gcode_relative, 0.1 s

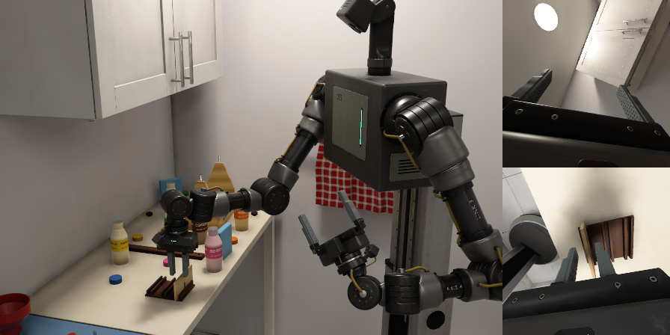R 596 -126 85, 0 0 -100, 85 -53 0, 30. L 303 239 380, 26 -59 77, 56 -55 -62, 110. Base. Camera 770 1349 824, -25 -93 -28, -96 26 -1

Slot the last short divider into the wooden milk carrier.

T1 G91 G1 X-0.1 Y0.1 Z-6.6 A0.0 B0.0 C-0.2 S29.9
